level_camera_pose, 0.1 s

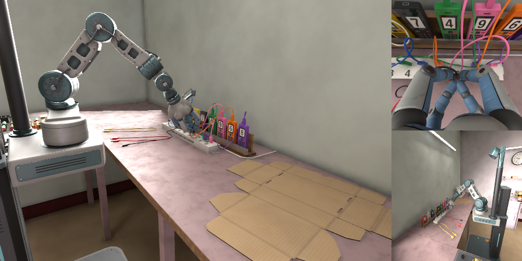R -18 341 1116, 43 86 28, -10 36 -93, 11, tips 0 -21 156, 19 0 155, 0 9 152, -9 0 152. Base. Camera 416, 0 30 95, 100 -1 0
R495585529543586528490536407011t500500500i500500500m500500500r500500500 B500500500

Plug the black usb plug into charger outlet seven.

R499586532531593519487524404000t500519490i473498483m500481487r518500487
